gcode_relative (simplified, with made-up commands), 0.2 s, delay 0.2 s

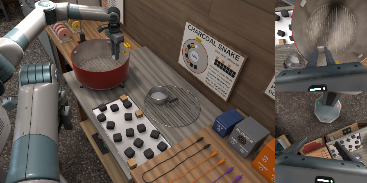R 380 -80 442, 0 0 -100, 0 100 0, 128. L 476 697 215, 0 -1 -100, -58 81 -1, 29. Base. Camera 578 -453 1034, 3 72 -70, 100 -1 3

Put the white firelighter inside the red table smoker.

T1 G91 G1 X0.3 Y0.1 Z-0.1
T2 G91 G1 X-1.5 Y23.9 Z-31.2 A0.0 B0.0 C0.0 S19.7
